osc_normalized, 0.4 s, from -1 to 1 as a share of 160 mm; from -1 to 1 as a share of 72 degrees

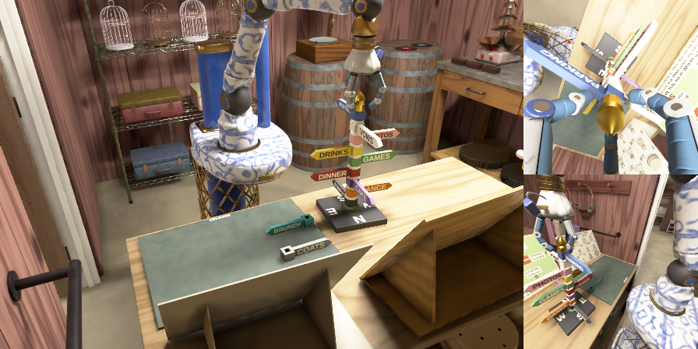R 458 223 364, 0 0 -100, 100 -6 0, 52, tips 0 -34 146, 30 16 147, -29 18 146. Base. Camera 1335 -412 731, -82 32 -48, 38 92 -4

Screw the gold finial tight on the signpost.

[0.000, 0.001, 0.067, 0.000, 0.000, 0.000, 0.22, 0.000, -0.006, 0.001, 0.000, 0.000, 0.000, 0.000, 0.000, 0.000, 0.000, 0.000, 0.000]
